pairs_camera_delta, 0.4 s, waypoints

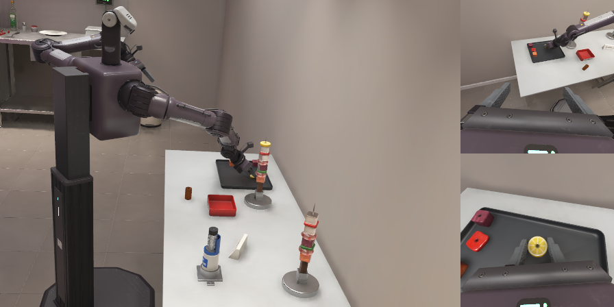R 116 102 2311, 58 57 58, 44 37 -82, 41. L -402 -348 2350, 66 74 13, -21 34 -92, 110. Base. Camera 950, 10 -93 -37

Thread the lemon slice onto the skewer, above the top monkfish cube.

R: position x=-6 y=-58 z=-26 rotation rx=+1.7 ry=-1.9 rz=+1.2 grip=-2 | L: position x=+0 y=+0 z=+0 rotation rx=+0.1 ry=+0.0 rz=+0.0
